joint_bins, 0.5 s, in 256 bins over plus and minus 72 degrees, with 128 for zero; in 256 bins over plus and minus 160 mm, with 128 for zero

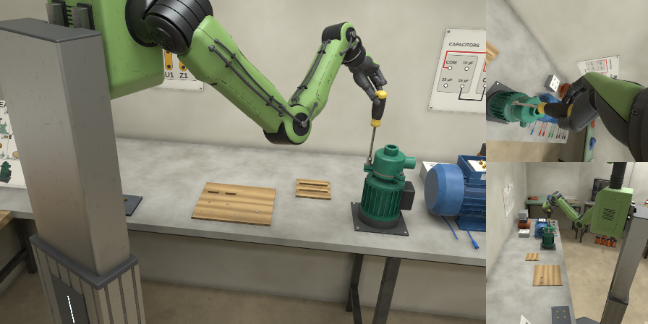R joints 34 23 97 -89 -31, 609 -390 384, 3 -62 -79, 98 18 -10, 31, tips 15 24 124, 24 70 126, 6 70 125, -10 41 66. Torso joints 923. Base. Camera -530 -760 767, 72 52 -46, 60 -80 2

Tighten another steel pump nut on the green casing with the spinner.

139 128 114 116 157 67 128 128 128 128 127 128 128 124 128 128 128 128 128 128 128 128
